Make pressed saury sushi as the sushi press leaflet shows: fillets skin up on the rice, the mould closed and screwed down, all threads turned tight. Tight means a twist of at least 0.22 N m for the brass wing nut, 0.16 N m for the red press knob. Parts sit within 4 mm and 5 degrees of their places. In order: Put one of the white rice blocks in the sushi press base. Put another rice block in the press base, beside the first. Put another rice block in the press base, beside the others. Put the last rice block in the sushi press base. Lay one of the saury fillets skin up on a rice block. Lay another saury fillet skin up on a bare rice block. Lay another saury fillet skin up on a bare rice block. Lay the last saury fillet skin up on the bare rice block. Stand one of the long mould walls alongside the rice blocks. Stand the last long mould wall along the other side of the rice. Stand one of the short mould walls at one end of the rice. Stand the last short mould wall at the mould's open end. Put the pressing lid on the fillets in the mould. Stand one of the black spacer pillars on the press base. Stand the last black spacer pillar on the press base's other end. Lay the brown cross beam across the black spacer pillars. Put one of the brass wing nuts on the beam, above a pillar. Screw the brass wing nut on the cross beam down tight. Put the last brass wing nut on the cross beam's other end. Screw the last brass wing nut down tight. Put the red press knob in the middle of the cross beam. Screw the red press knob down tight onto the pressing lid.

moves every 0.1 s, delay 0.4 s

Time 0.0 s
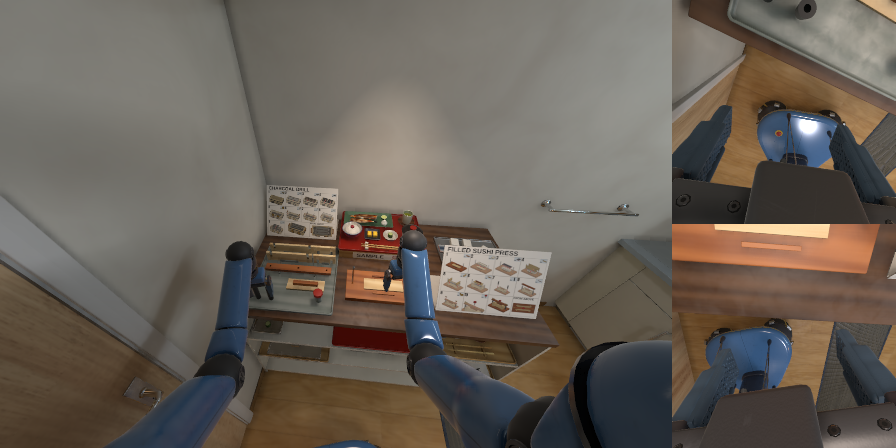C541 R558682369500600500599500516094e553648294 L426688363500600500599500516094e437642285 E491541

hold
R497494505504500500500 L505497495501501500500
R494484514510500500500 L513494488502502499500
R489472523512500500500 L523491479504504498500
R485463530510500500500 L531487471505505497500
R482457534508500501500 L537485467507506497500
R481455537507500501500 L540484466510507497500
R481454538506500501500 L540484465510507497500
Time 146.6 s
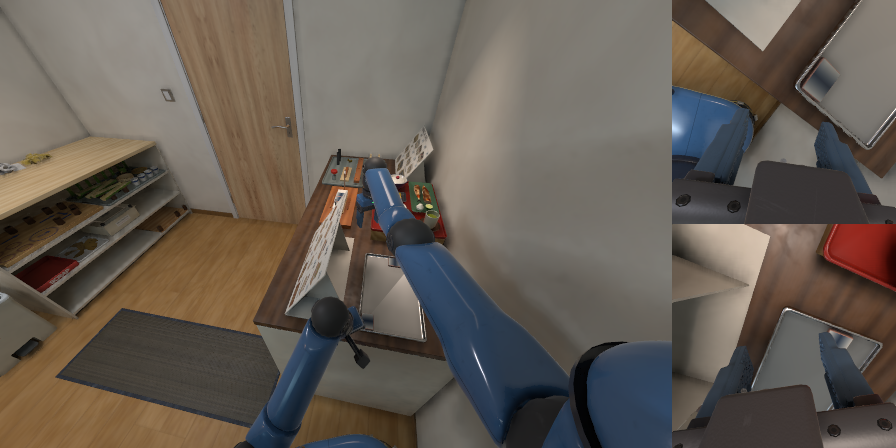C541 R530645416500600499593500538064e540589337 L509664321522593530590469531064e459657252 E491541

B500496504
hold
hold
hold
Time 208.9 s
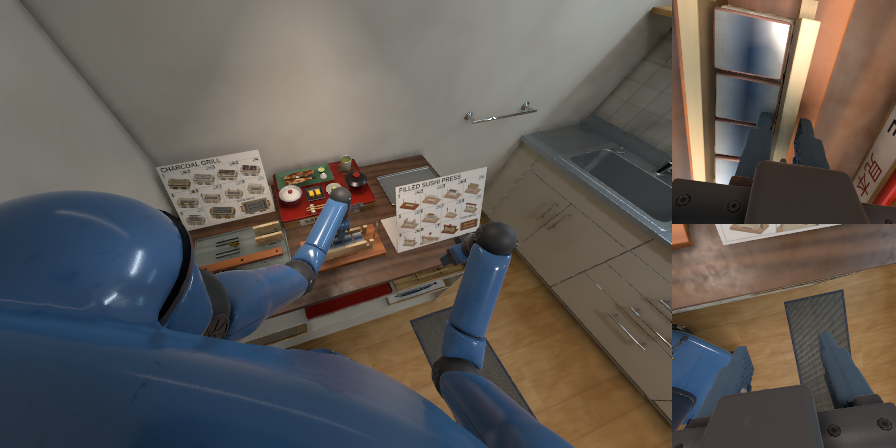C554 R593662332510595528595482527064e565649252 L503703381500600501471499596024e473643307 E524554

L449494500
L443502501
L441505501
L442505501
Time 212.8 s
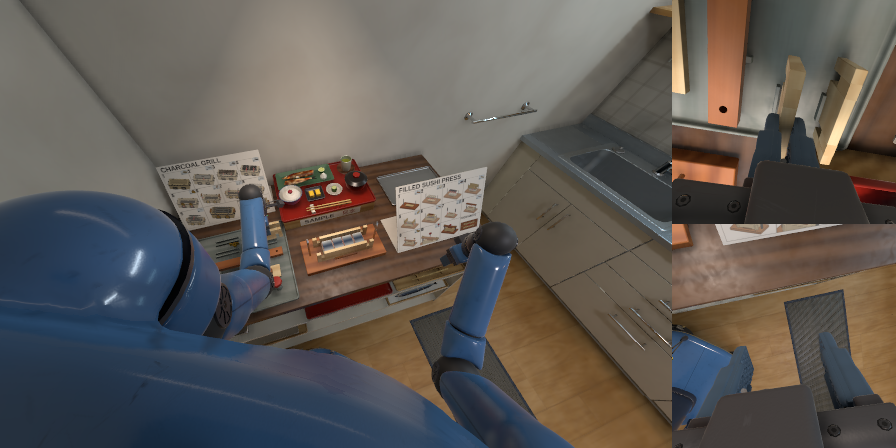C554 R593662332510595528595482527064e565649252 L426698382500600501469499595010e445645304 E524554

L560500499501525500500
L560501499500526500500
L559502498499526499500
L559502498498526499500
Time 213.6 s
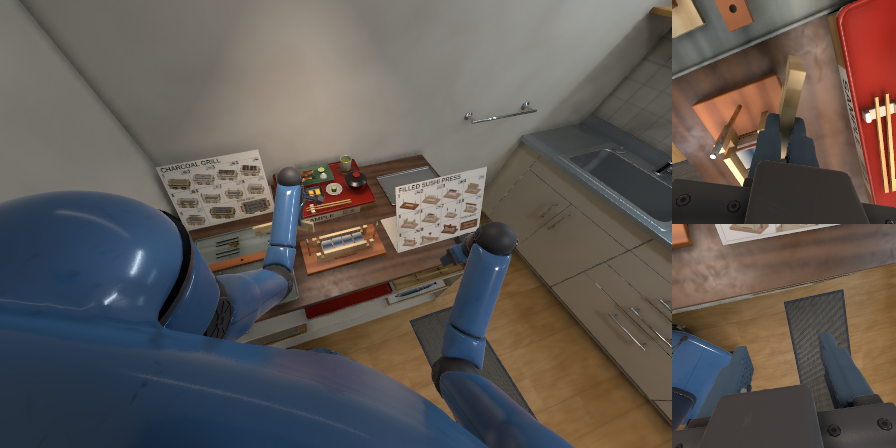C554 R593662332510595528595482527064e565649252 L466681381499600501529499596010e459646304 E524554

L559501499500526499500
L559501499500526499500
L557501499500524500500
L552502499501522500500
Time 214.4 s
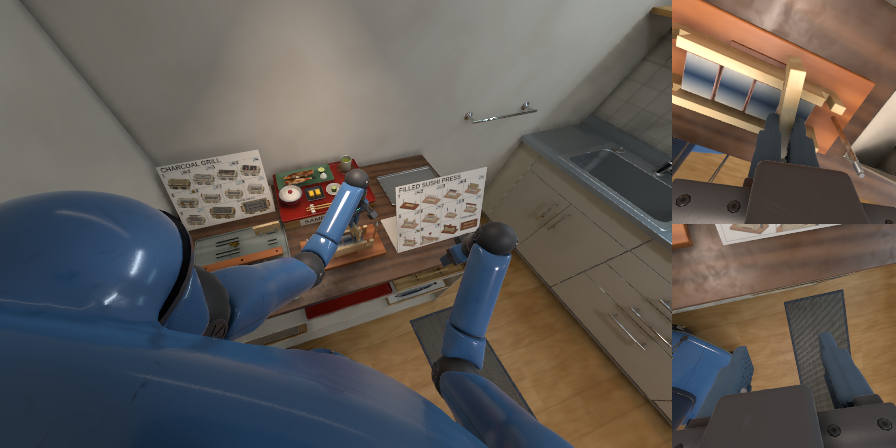C554 R593662332510595528595482527064e565649252 L518683381499600500589501546010e481637311 E524554

hold
L499500500500500500500
hold
L499500498
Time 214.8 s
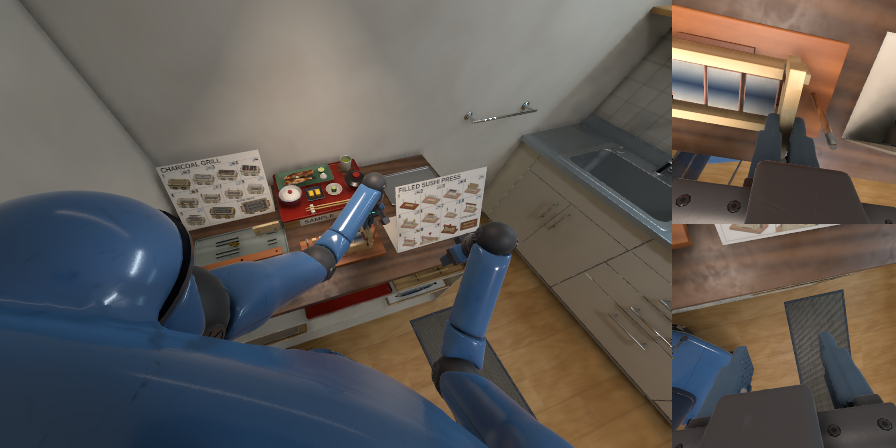C554 R593662332510595528595482527064e565649252 L530687380500600500595500530010e487634313 E524554

L498500497
hold
L500501499
L500510499
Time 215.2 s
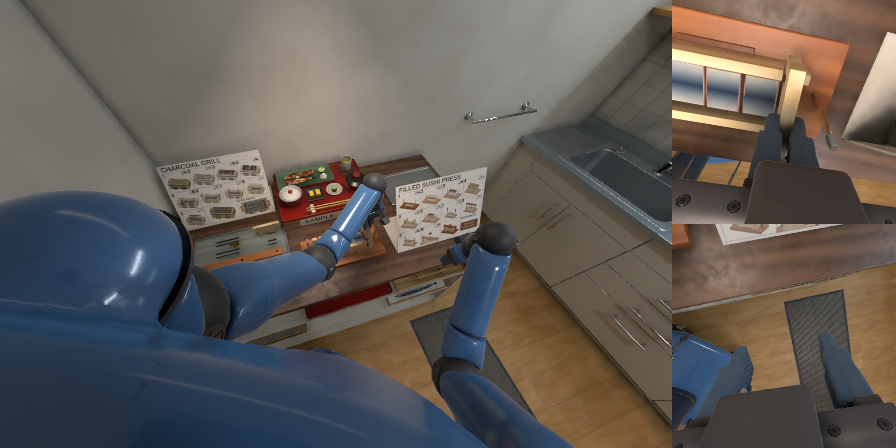C554 R593662332510595528595482527064e565649252 L530687381500600500595500530010e487634313 E524554

L500518500
L500520500
L500517500
L500510500
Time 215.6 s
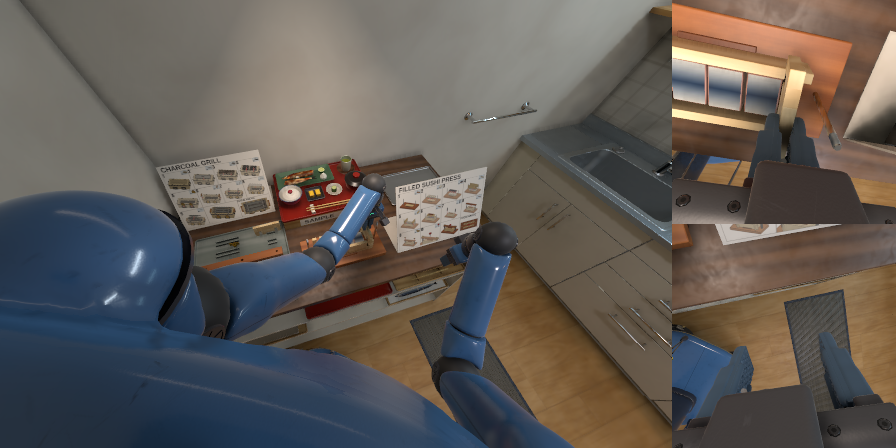C554 R593662332510595528595482527064e565649252 L529687380500600500595500530010e486635312 E524554

hold
hold
hold
L500507499
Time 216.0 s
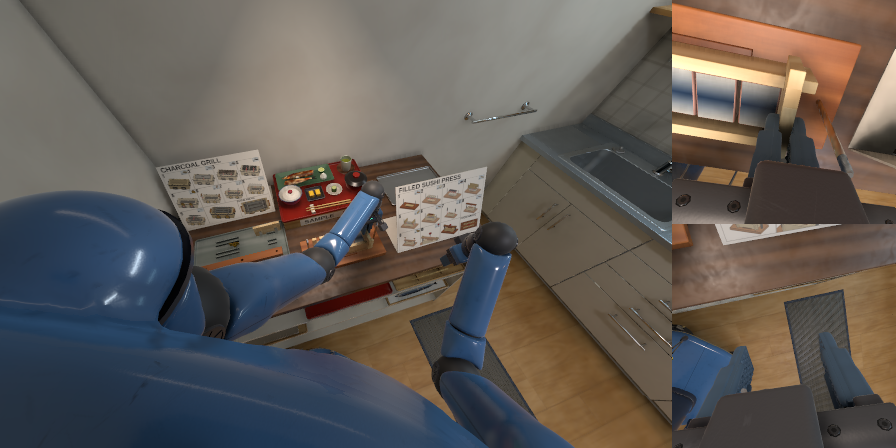C554 R593662332510595528595482527064e565649252 L529695380500600500595500530010e486635312 E524554

L500514500
L500515500
L499512500
hold
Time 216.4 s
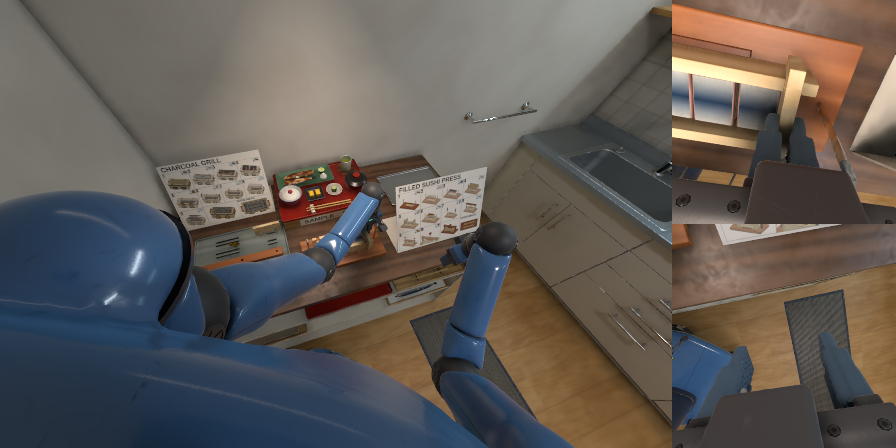C554 R593662332510595528595482527064e565649252 L529697380500600500595500530010e486635312 E524554

L500501499
L500500499
hold
L500500500500500500513
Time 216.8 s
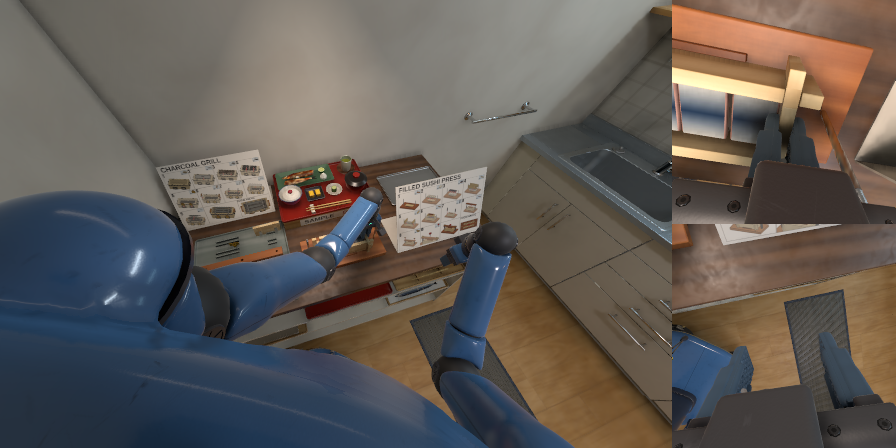C554 R593662332510595528595482527064e565649252 L529703380500600500595500530010e486634313 E524554

hold
hold
hold
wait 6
R500497500 L500497500
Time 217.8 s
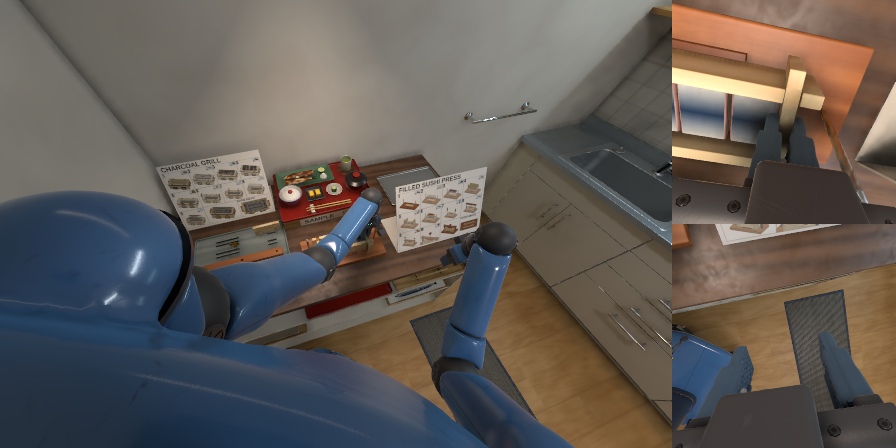C554 R593662332510595528595482527064e565649252 L529703380500600500595500530013e487634313 E524554

R500490500e500491500 L500491500e500491500
R500483500e500482499 L500483500e500482500
R500480499e500479499 L500479500e500478500
R499482499e499481499 L499481499e500481500
R499487499e500486499 L499487499e500486500
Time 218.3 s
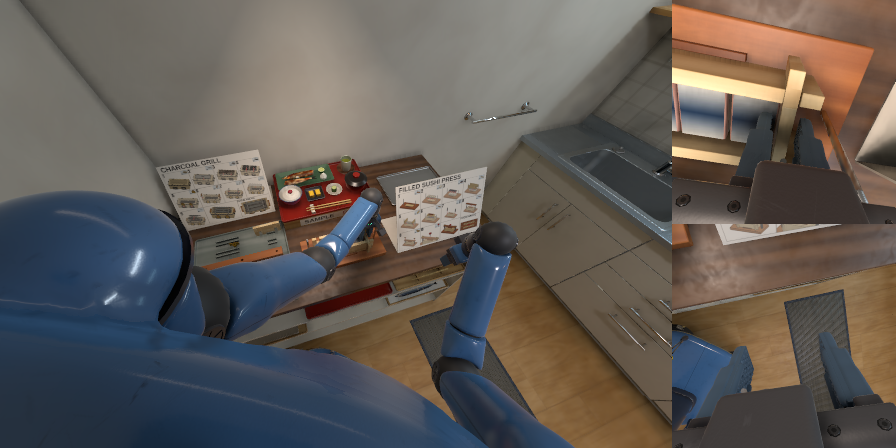C554 R593662332510595528595482527064e565649252 L529702380500600500595500530023e487634313 E524554

hold
hold
R501500501
hold
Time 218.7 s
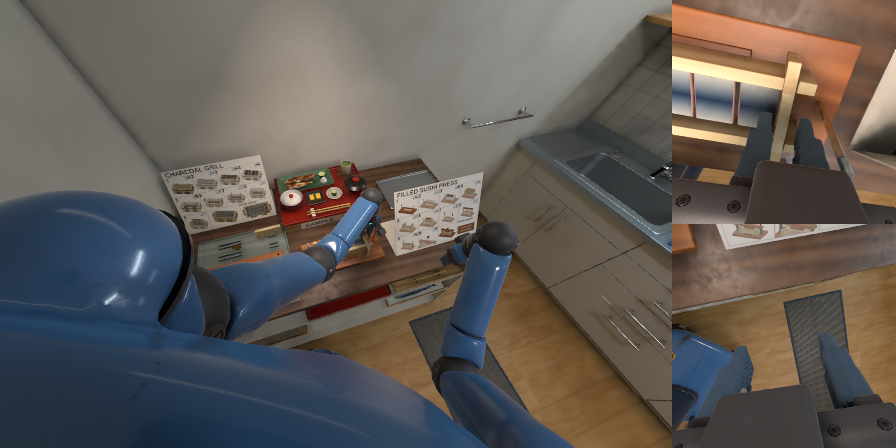C554 R593662332510595528595482527064e565649252 L529702380500600500595500530023e487634313 E524554

hold
L488499501500495500506
L474500504500490500500
L460501506500484500500
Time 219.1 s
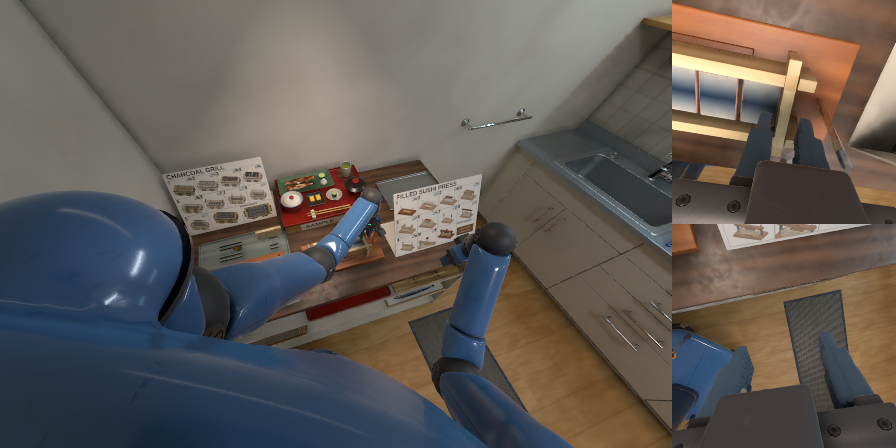C554 R593662332510595528595482527064e565649252 L529703380500600500595500530023e486634313 E524554

L450501507500479500500
L444501509500477500500
L442501509500477500500
L442501509500476500500
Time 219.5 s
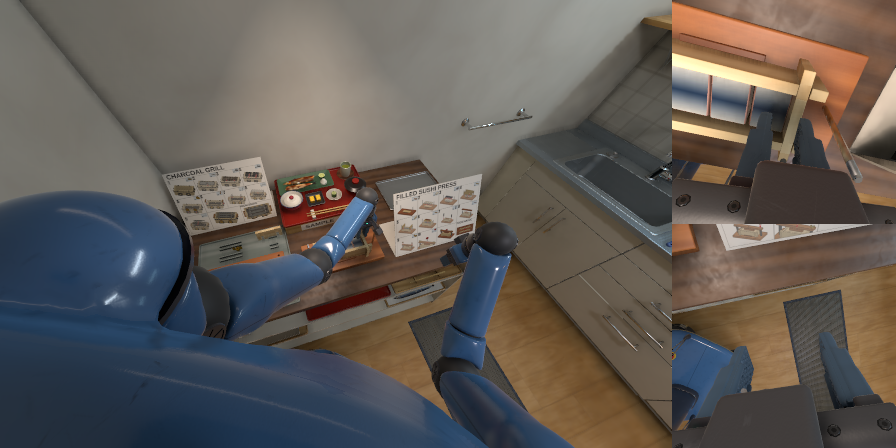C554 R593662332510595528595482527064e565649252 L524703381500600500593500537023e483636312 E524554

L442501508500476500500
L442501508500476501500
L442501509500476501500
L442500509500476500500
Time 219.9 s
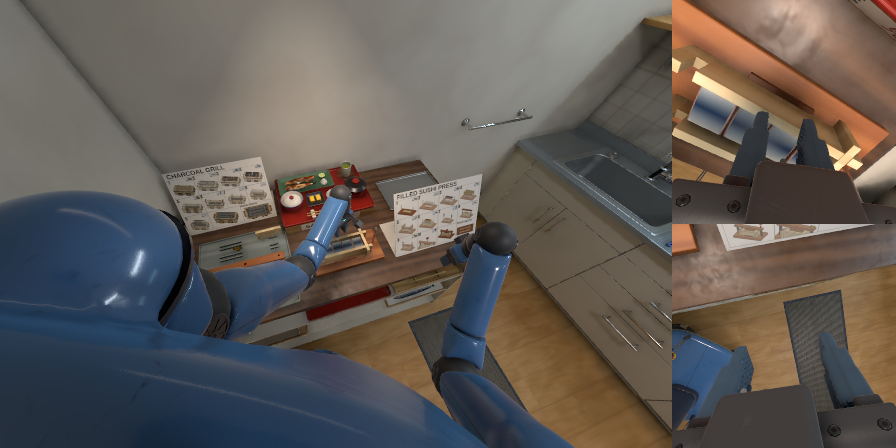C554 R594662332510595528595482527064e565649252 L500703384500600500575499566029e472641309 E524554

L442501509500476500500
L442501509500476501500
L442501509500476501500
L442501509500476500500
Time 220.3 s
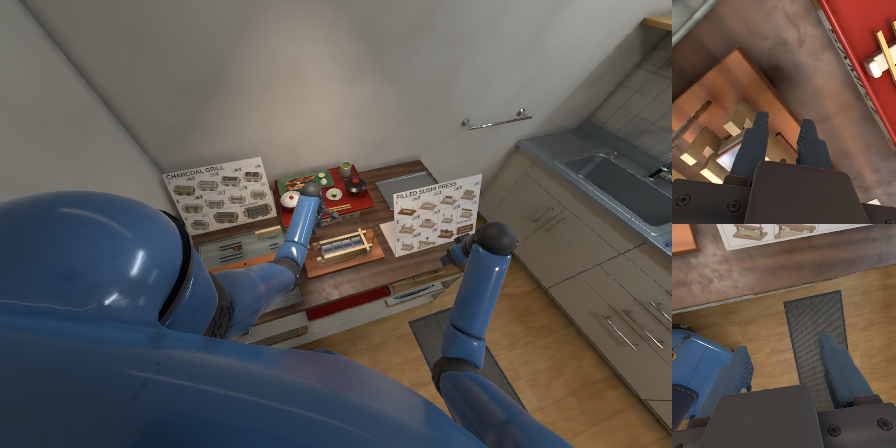C554 R593662332510595528595482527064e565649252 L474704388500600500545500589029e462643309 E524554

L442501509500477500500
L444502508500478501500
L451505507500480501500
L469512505500487500500
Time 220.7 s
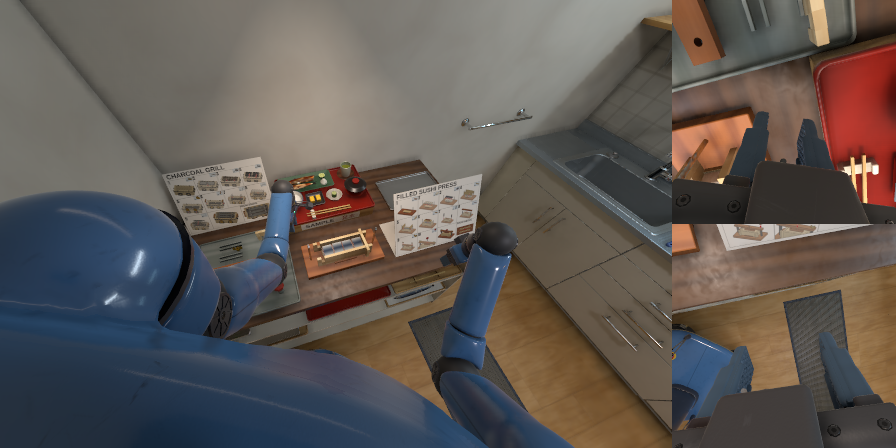C554 R593662332510595528595482527064e565649252 L448705392500600500509500600029e452641312 E524554

L486518502500494500500
L496513500501498501500
hold
L501499500
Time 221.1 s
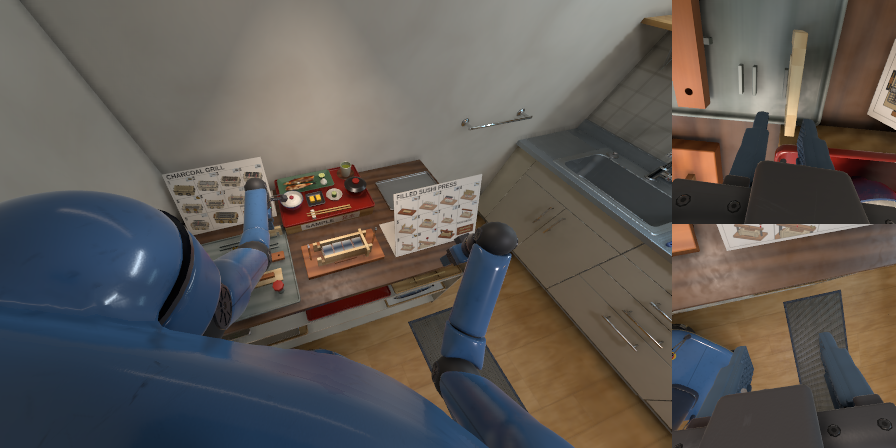C554 R594662332510595528595482527064e565649252 L424706395500600500475500597029e442636319 E524554

hold
L500501500
L501507500
L501513499499499500500
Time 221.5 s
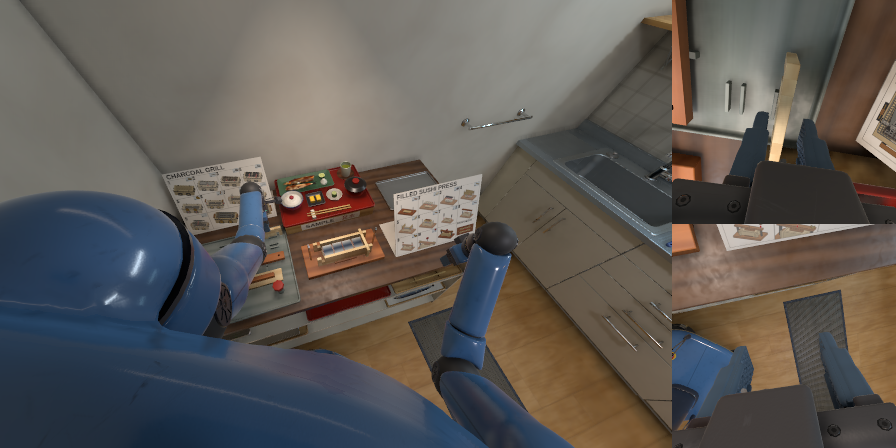C554 R593662332510595528595482527064e565649252 L420712396500600500470500595029e440634321 E524554

L501515499
L501513500500500500500
hold
L500501500
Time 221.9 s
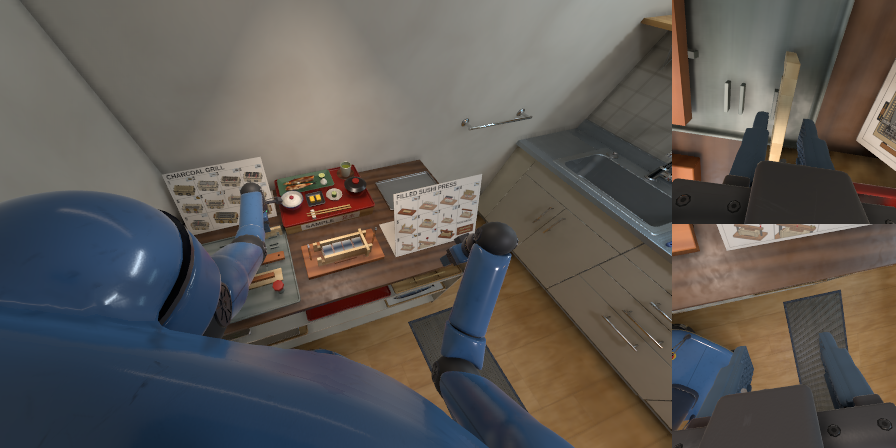C554 R593662332510595528595482527064e565649252 L420713396500600500470500595029e440633321 E524554

hold
L500500500500500500470
hold
hold
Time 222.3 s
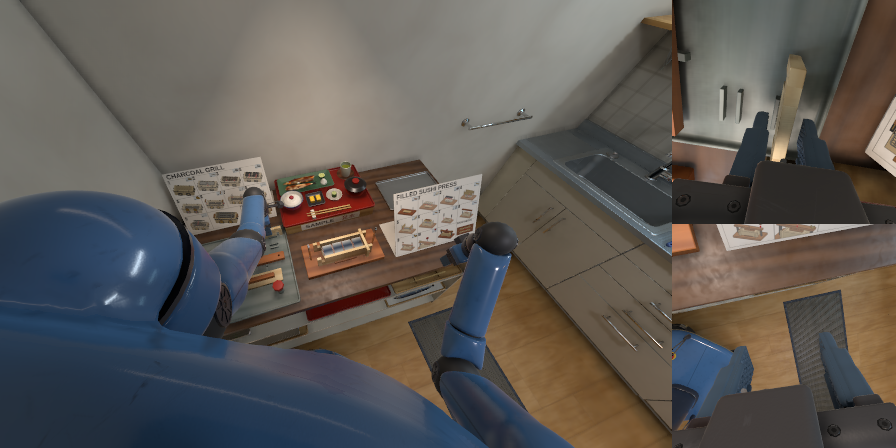C554 R593662332510595528595482527064e565649252 L420718396500600499469501595029e439631324 E524554

hold
hold
hold
hold
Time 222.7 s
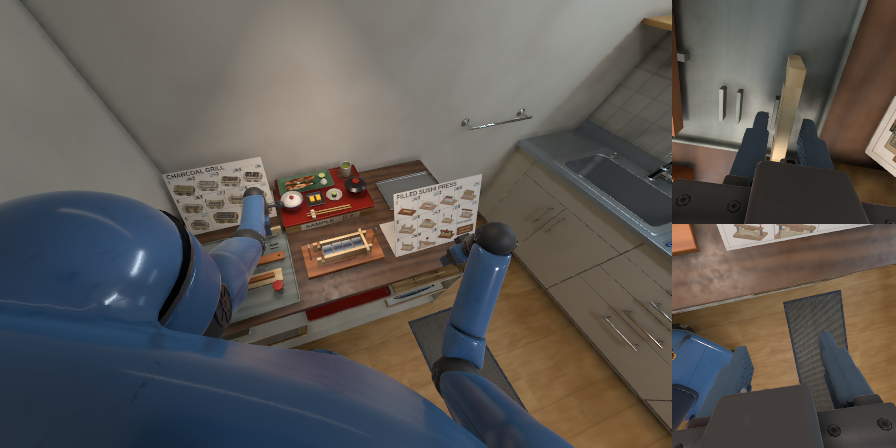C554 R593662332510595528595482527064e565649252 L420718396500600499469501595029e439631324 E524554

hold
L500488500
L500474500
L500461499
L503453498500502500500
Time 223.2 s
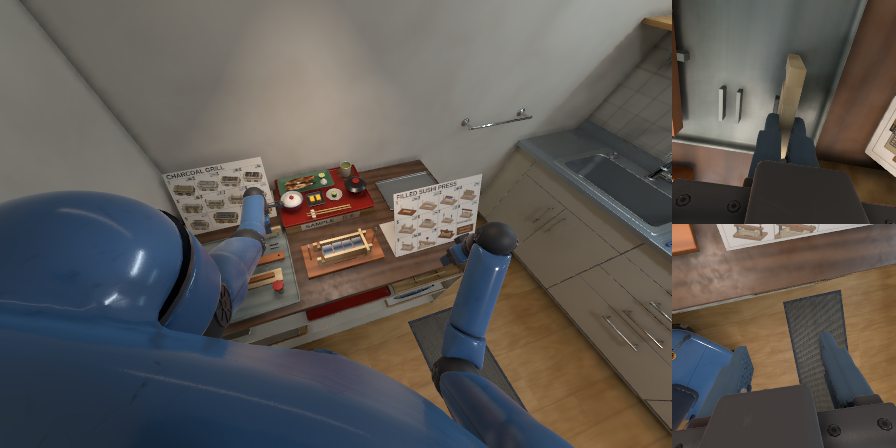C554 R593662332510595528595482527064e565649252 L420718396500600499469501595010e439631324 E524554

L514451495500510500500
L528457491499519500500
L542473486499528500500
L551488484499534500500
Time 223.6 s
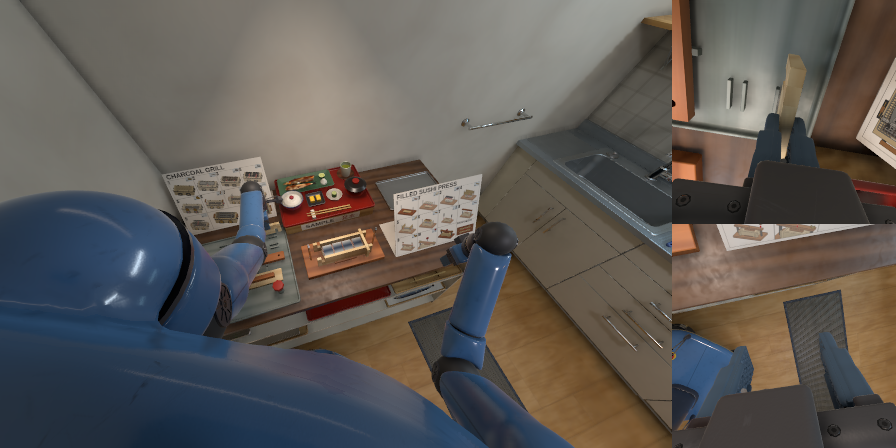C554 R593662332510595528595482527064e565649252 L420708396500600500469500595010e440634320 E524554

L555497483499537500500
L555500482499538499500
L555501480499538499500
L554501479500537500500
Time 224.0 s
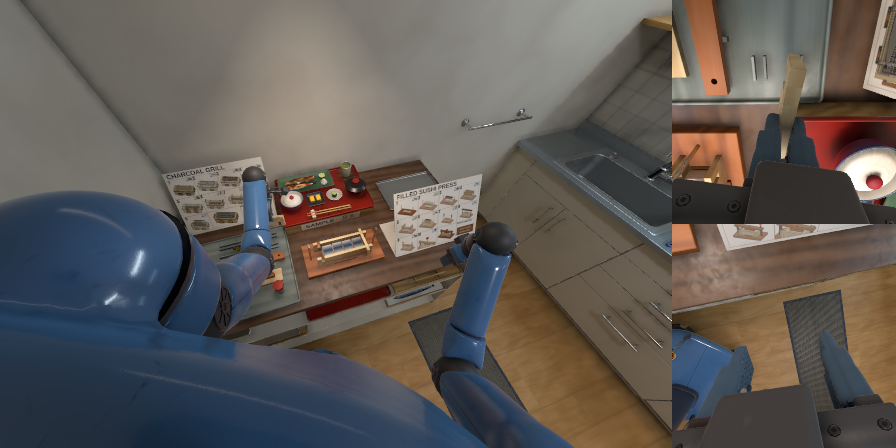C554 R594662332510595528595482527064e565649252 L432690392500600500496500600010e446640314 E524554

L551501474500537500500
L546500469499536499500
L541502466499534499500
L534505466500530500500
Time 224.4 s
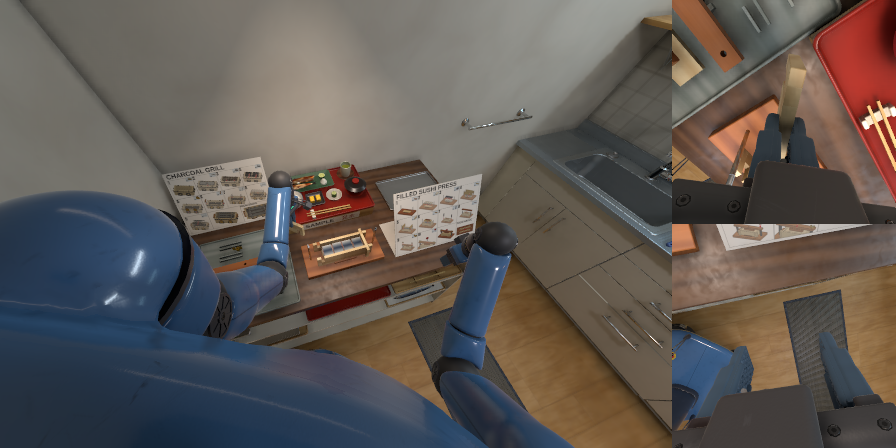C554 R593662332510595528595482527064e565649252 L456690384500600500551501586010e455645306 E524554

L521513477500519500500
L509518490499508499500
L502513498
L500505501500500500500
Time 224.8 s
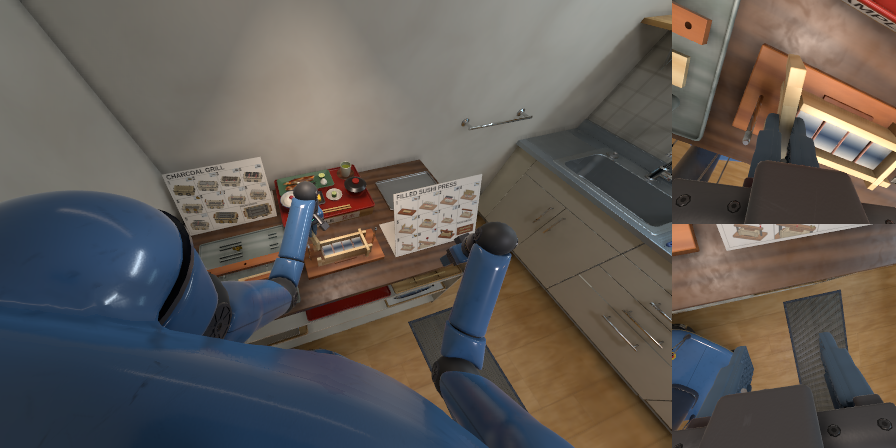C554 R593662332510595528595482527064e565649252 L477690371499600500589501547010e462649295 E524554

hold
hold
L500499498501500500500
L500501498
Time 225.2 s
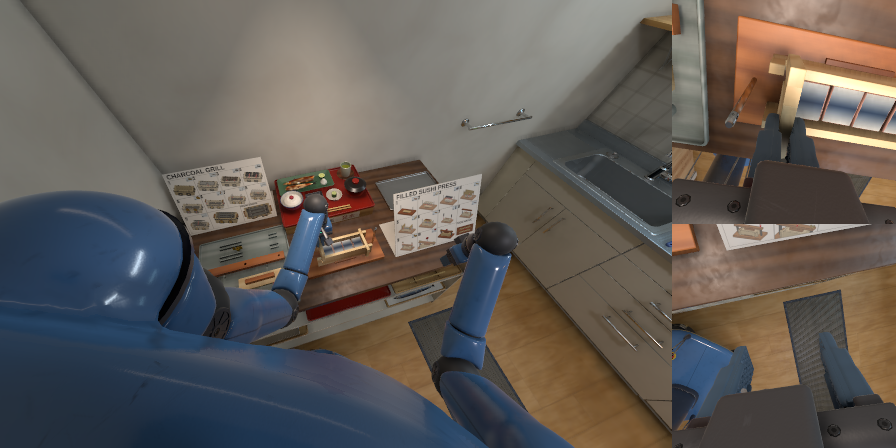C554 R593662332510595528595482527064e565649252 L483696365500600499596500529010e462651290 E524554

L500510499
L500519500
L500521500
L500518500
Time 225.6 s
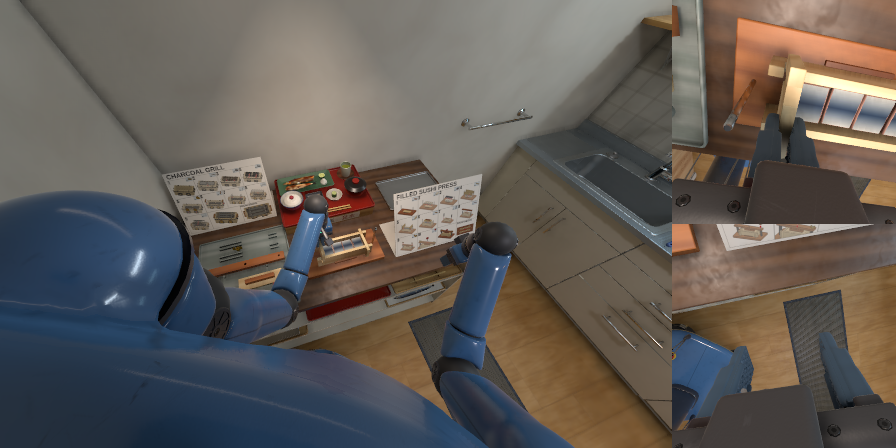C554 R593662332510595528595482527064e565649252 L483696365499600500596501530010e462651289 E524554

L500510500
hold
hold
hold
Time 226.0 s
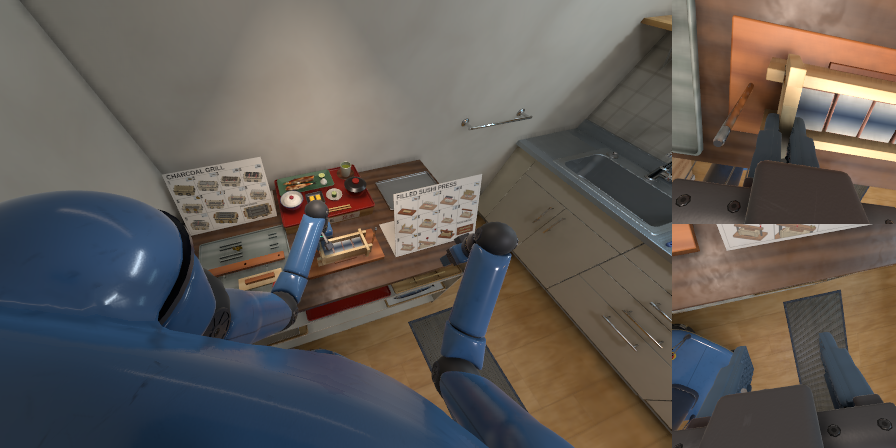C554 R593662332510595528595482527064e565649252 L483703365499600500596501530010e462652288 E524554

hold
L500507500
L500514500
L500515500
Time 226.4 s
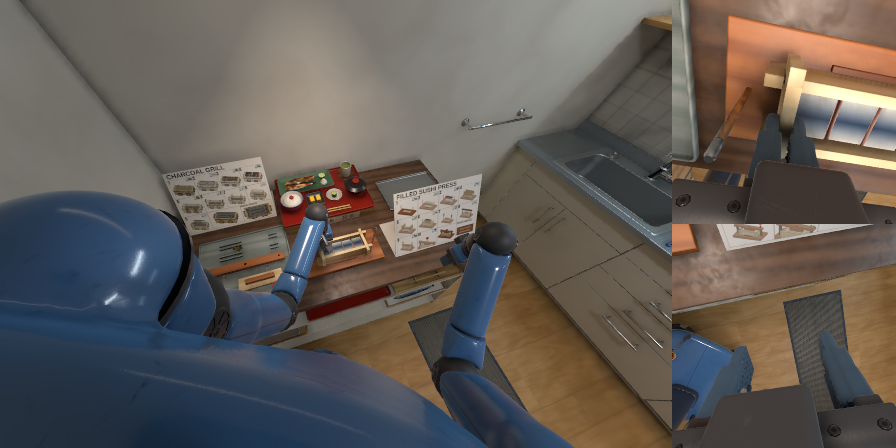C554 R593662332510595528595482527064e565649252 L483706365499600500596500530010e462652288 E524554

L500512500
L500506500
hold
L500500500
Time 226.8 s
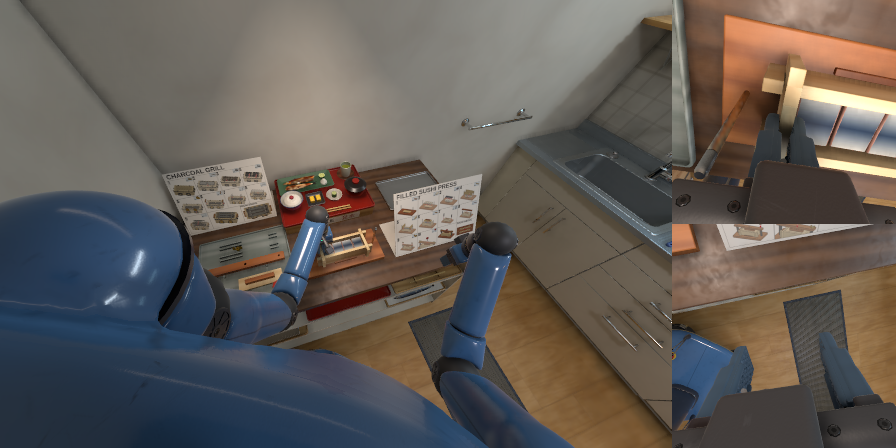C554 R593662332510595528595482527064e565649252 L483710365499600500596501530010e462652288 E524554

hold
L500500500500500500513
hold
hold
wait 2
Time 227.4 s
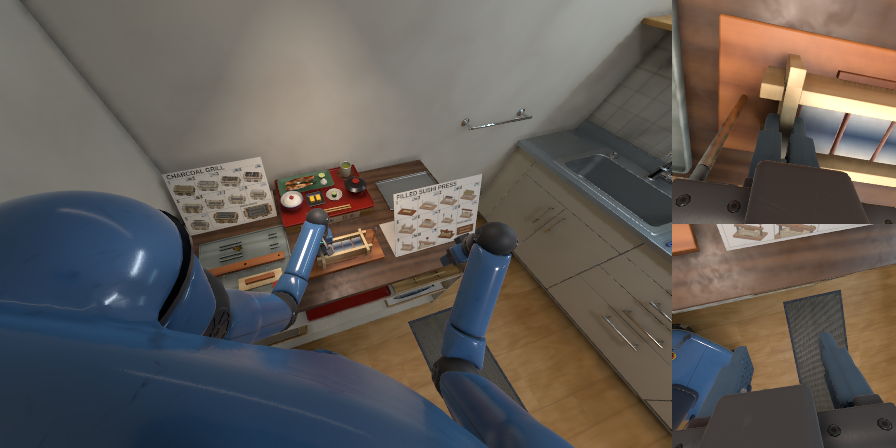C554 R593662332510595528595482527064e565649252 L483712365499600500596500530010e462652288 E524554

hold
hold
L500486500501500500500
L500471500503500499500
L500457501505500498500
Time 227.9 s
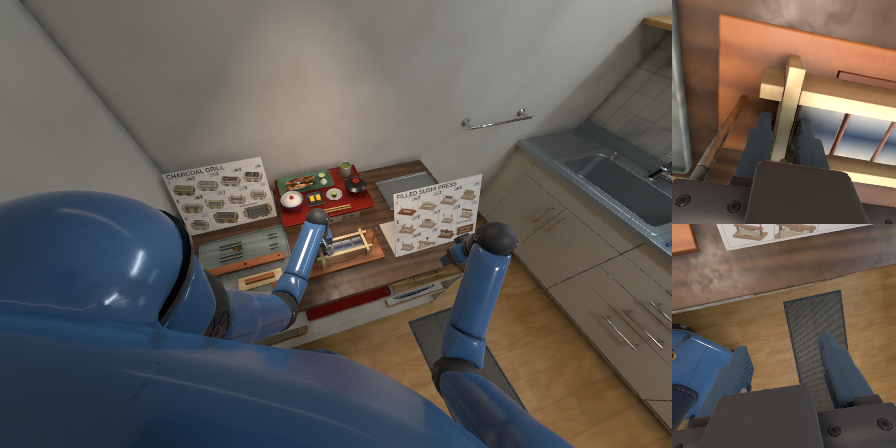C554 R593662332510595528595482527064e565649252 L483712365499600500596501530023e462652288 E524554

L499447501507499498512
L493443498506494498500
L483450494504488498500
L467479487500477499500
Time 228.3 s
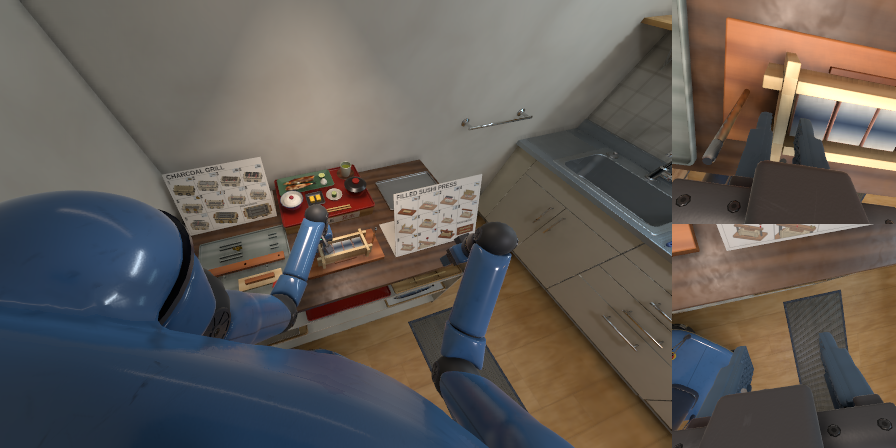C554 R593662332510595528595482527064e565649252 L483704365501600503596498529023e462652287 E524554

L453511481496467499500
L448528479494464499500
L449532479494464499500
L450534479494464499500
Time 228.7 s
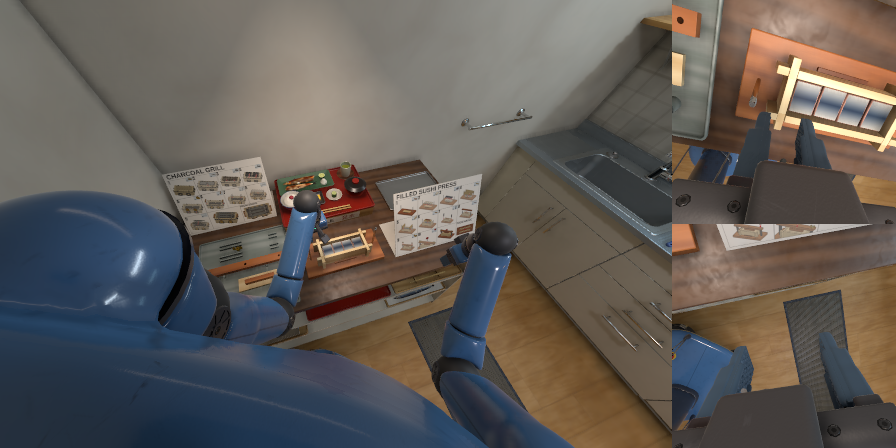C554 R593662332510595528595482527064e565649252 L478682364502599512591493542033e460653285 E524554

L451534479495465500500
L452534480497465500500
L452534480499465500500
L452532481500466500500
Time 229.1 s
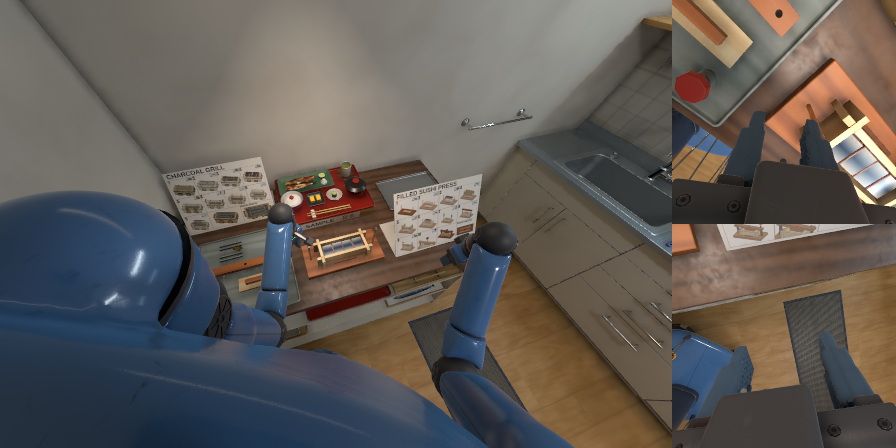C554 R594662332510595528595482527064e565649252 L455694354500600504555497583035e456655276 E524554

L455530483500469501500
L464525487500475501500
L475518490500482501500
L487509495501490501500
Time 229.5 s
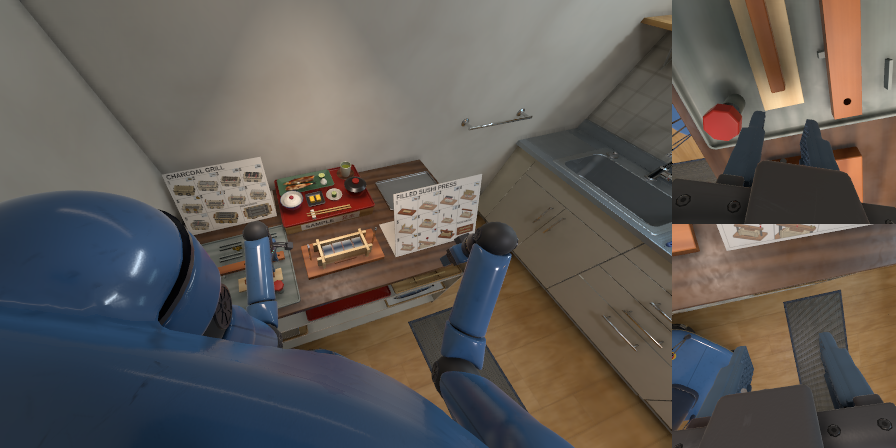C554 R593662332510595528595482527064e565649252 L434709346501600500505500600035e454655269 E524554

hold
L500500500
hold
L500501500
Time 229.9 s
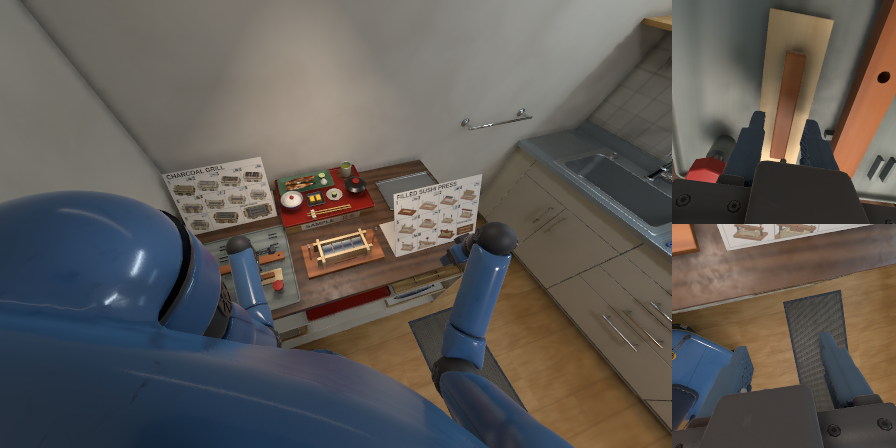C554 R594662332510595528595482527064e565649252 L420718340500600500471500596035e454655268 E524554

L500508500499501500500
L500514500
L500516500
L499514501
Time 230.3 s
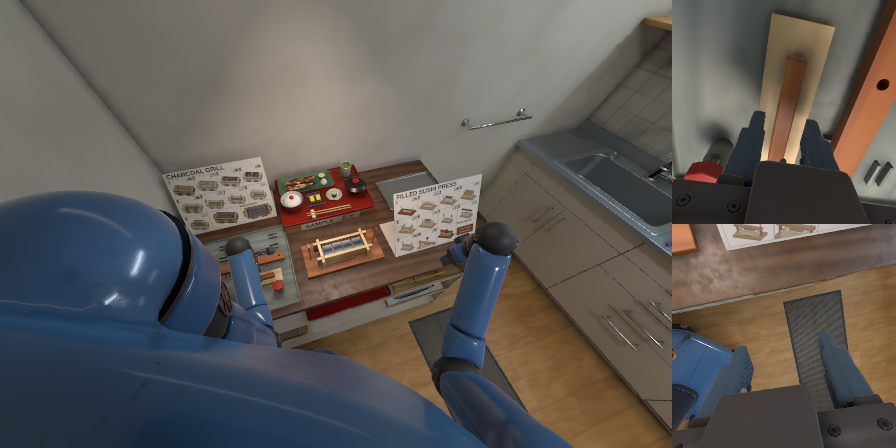C554 R593662332510595528595482527064e565649252 L420719340500600501470499595035e453655267 E524554

L499507501
L500501500
hold
L500500500500500500464
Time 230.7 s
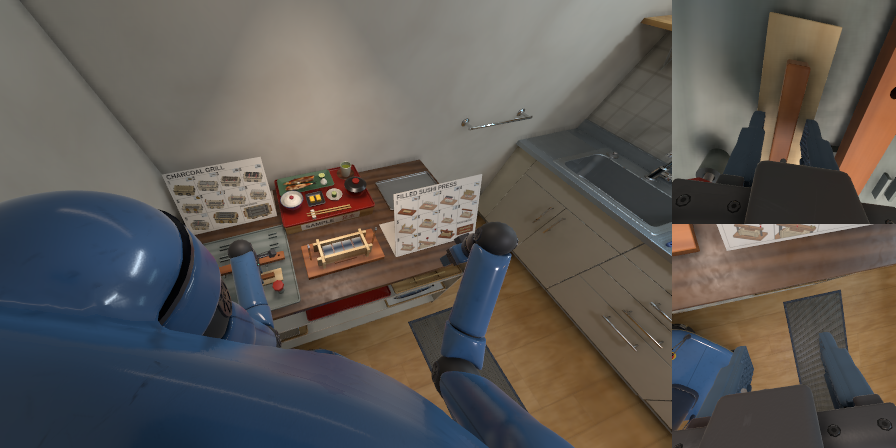C554 R593662332510595528595482527064e565649252 L420725340500600500470500596035e453655268 E524554

L500500500
hold
hold
hold
hold
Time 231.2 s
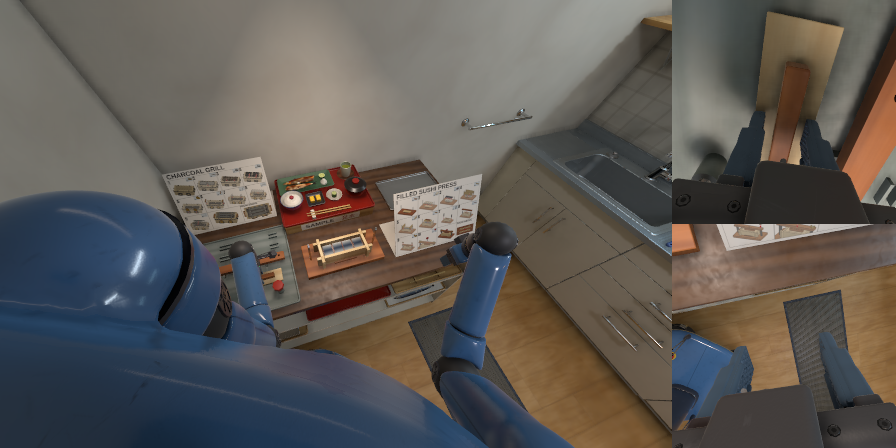C554 R593662332510595528595482527064e565649252 L420726340500600500470500596035e453655269 E524554

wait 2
L500487500
L501474500
L507462499
L515455499
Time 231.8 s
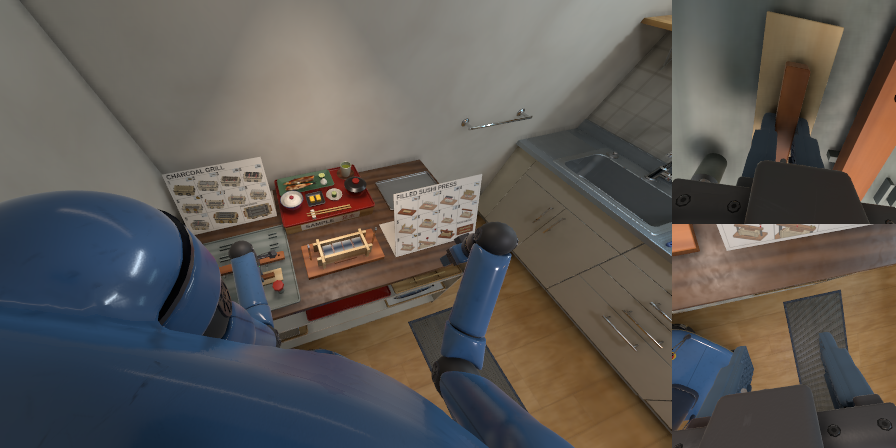C554 R593662332510595528595482527064e565649252 L420726340500600500470500596017e453655269 E524554

L531461499
L546472499
L554483499
L558491498
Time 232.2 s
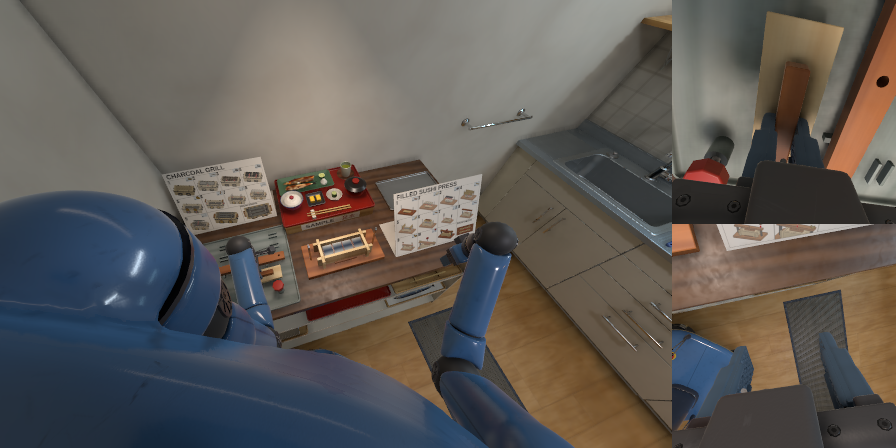C554 R594662332510595528595482527064e565649252 L421715340500600500470500596017e454655267 E524554

L559494499
L559495499
L559495499
L559494500
